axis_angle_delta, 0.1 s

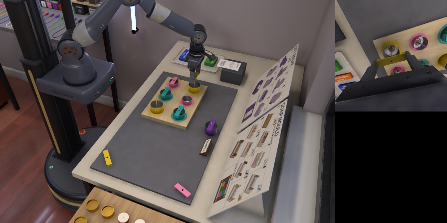R 575 214 116, 0 0 -100, 0 -100 0, 77. Base. Camera 915 -949 971, -29 69 -67, 92 38 0

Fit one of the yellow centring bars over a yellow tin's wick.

position: 0.0 0.0 -0.3; gripper: 7.2
base: 0.0 0.0 0.0
